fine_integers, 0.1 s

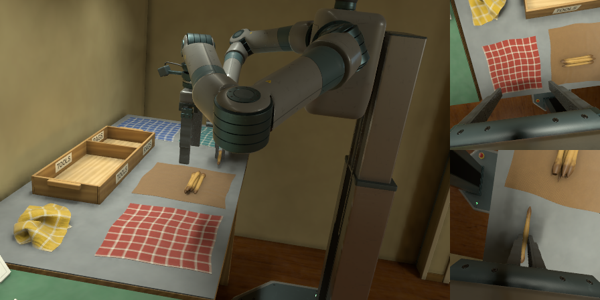R 398 -233 23, 0 0 -100, 100 8 0, 14. L 420 307 228, 0 0 -100, 0 -100 0, 128. Base. Camera 233 1319 604, 9 -94 -34, -99 -13 10
39816,-23252,2347,-21290,-23073,-20,1384,41957,30717,22846,31403,-2,-40,12800,0,0,0

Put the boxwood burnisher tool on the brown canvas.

40291,-20225,6079,-21373,-22991,33,0,41914,30690,22881,31405,-7,-22,12800,0,8,2
